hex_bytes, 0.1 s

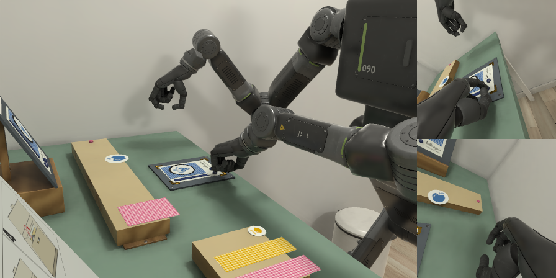R -108 279 1074, 0 100 0, -100 0 4, 10, tips 17 29 107, 18 65 108, 7 43 74, -10 40 66, -22 39 59. L 65 389 840, -9 99 10, 68 13 -72, 0, tips 33 -78 95, 29 -107 122, 5 -41 64, -10 -38 59, -22 -38 55. Base. Camera 402, 1 32 95, 100 -4 0

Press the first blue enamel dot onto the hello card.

800800800800800800E2D80080080080080080080080080080080080080080080082F795805800800800FFF800800800800800800800800800800800800800800800800800800
